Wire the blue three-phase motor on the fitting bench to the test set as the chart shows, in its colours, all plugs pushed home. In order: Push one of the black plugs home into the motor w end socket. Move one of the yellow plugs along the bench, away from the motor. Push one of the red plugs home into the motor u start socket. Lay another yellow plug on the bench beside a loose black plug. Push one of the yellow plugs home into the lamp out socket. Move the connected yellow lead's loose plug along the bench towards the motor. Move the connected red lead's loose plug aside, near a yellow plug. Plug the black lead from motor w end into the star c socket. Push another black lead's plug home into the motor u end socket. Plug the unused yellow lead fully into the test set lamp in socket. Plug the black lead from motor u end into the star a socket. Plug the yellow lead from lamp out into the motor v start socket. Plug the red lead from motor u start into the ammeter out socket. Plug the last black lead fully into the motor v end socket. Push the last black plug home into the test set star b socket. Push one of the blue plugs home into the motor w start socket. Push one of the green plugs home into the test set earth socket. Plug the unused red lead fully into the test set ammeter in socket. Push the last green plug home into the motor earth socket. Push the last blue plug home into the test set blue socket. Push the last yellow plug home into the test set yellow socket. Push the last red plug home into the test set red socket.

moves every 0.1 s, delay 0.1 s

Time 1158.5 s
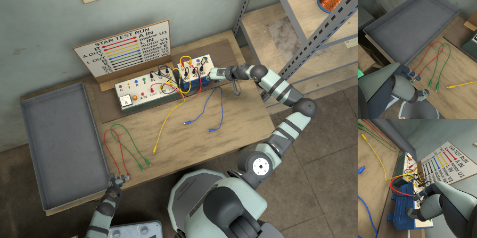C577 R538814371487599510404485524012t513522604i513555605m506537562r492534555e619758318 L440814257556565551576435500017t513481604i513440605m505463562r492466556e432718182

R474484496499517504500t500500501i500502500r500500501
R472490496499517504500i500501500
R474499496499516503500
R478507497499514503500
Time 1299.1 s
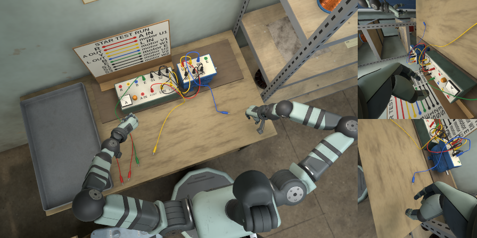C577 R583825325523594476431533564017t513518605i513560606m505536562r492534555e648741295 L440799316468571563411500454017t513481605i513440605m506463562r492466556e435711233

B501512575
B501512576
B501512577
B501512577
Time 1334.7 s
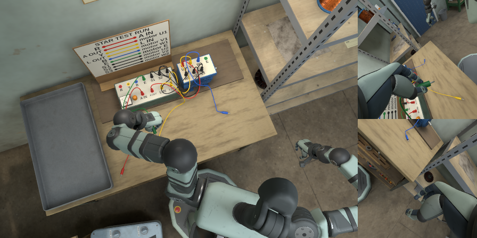C577 R637825285506594467478533592017t513518604i513560605m505536563r492534556e674743227 L477763302493599486415487448003t513473605i514453606m506462553r491464547e502684265

L521496516505498502500t501489497
L509499507
Lt501489497
hold
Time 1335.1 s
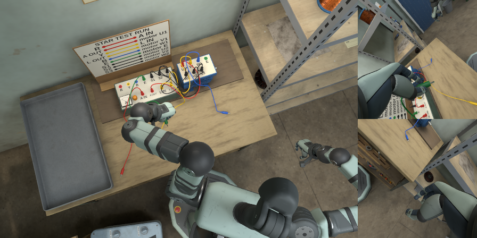C577 R638825285506594467478533592017t513518604i513560605m505536563r492534556e674743227 L487760310490599493417487445003t512473605i513453606m506462553r491464547e510684263

hold
hold
L499499499
L498500499
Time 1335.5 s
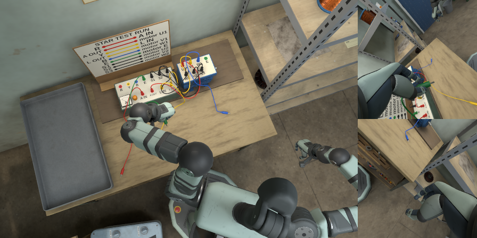C577 R637825285506594468478533592017t513518604i513560605m505536563r492534556e674743227 L486760310490599493417488445003t512473605i513453606m506462553r491464547e510684263

hold
L498500499
hold
Lt500489497
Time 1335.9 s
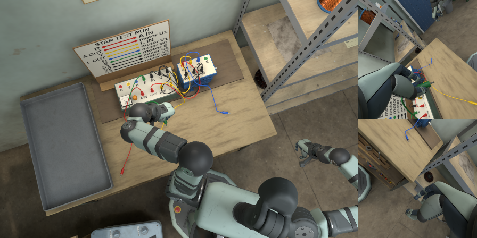C577 R637825285506594467478533592017t513518604i513560605m505536563r492534556e674743227 L486760310490599493417488445003t512473605i513453606m506462553r491464547e510684264

hold
hold
hold
hold
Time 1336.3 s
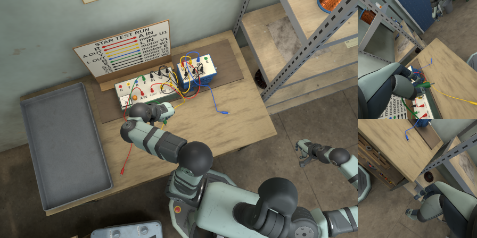C577 R637825285506594467478533592017t513518604i513560605m505536563r492534556e674743227 L486760310490599493417488445003t510473605i514454606m506462553r491464547e510684264

hold
hold
hold
hold
L503494507501500501500
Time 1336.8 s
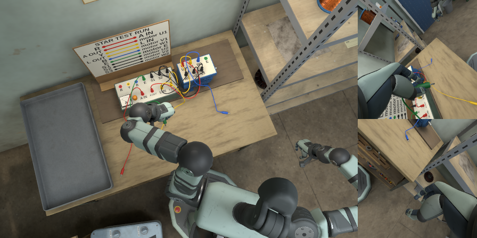C577 R637825285506594467478533592017t513518604i513560605m505536563r492534556e674743227 L486760310490599493417488445003t510473605i514454606m506462553r491464547e510684264

L508489516503499502500
L515485526505499503500
L520483534507498504500
L523484536507498504500t503487496i502511496
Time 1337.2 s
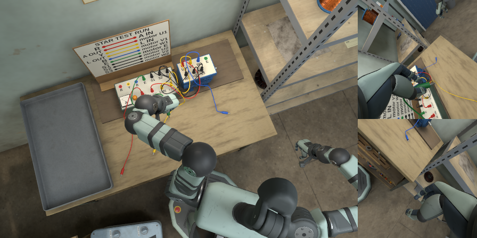C577 R637825285506594468478533592017t513518604i513560605m505536563r492534556e674743227 L490755319486599498418488444003t510473605i514454606m506462553r491464547e512685263

L525487537507498504500t503485495i503513495e518506510
L525490538507498504500t503483495i503515494e518507513
L525493539507498504500t503482494i502517493e517508513
L525496538507498503500t504481493i500518492e516509513
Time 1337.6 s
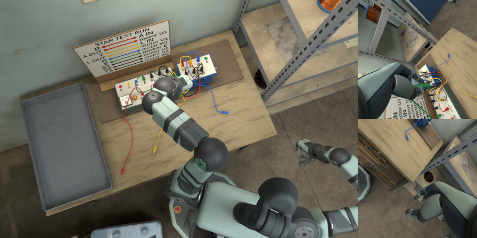C577 R637825285506594468478533592017t513518604i513560605m505536563r492534556e674742227 L501750337479598507421488440001t509471604i518454606m506462553r491464547e520687267

L526499537507499503500t507480492i500520490
L526502538508498504500
L526504539508498504500t509481493
L525507538507498504500t510480493i503519491e510511514
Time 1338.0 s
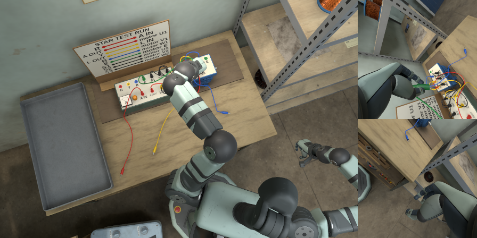C577 R637825285506594468478533592017t513518604i513560605m505536563r492534556e674742227 L513750354473595516424489436000t506471604i514455605m506462553r491464547e527691272

L524510538507498504500e505509513
L522512537508498504500e505510515
L522515537508498504500e504511517
L521520536507498504500e501511519
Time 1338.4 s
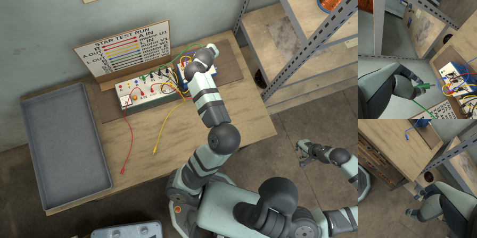C577 R637825285506594468478533592017t513518604i513560605m505536563r492534556e674743227 L524754372467591525426491433001t509472604i514455605m506462553r491464547e530696279

L519523536507498504500e499513522
L515526534508498504500e499516524
L513530533508498504500e504522525
L509534530507498504500e505525526
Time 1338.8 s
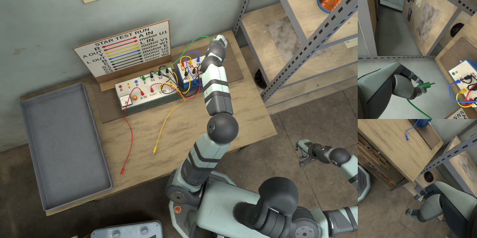C577 R638825285506594468478533592017t513518604i513560605m505536563r492534556e674743227 L532765388460586533429494430002t511473605i514455605m506462553r491464547e530701287

L506538527507498504500e506528525
L502541522507498504500e505528523
L499544517507498505500e506530521
L495546512507498505500e505530519
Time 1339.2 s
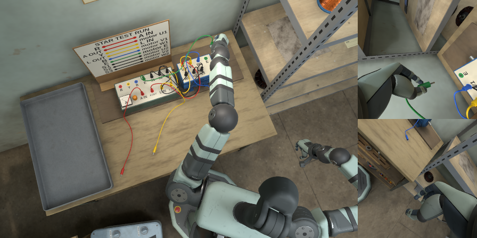C577 R638825285506594468478533592017t513518604i513560605m505536563r492534556e674743227 L535782400454580540431496428002t512473605i514455605m506462553r491464547e533712297

L494547508507498504500t504477491e504530518
L494543504507499503500t503480492i503516493e503528515
L495538501506499503500t503486495i502510496e501526513
L497530499504499503500t503488496i502508497e501522510
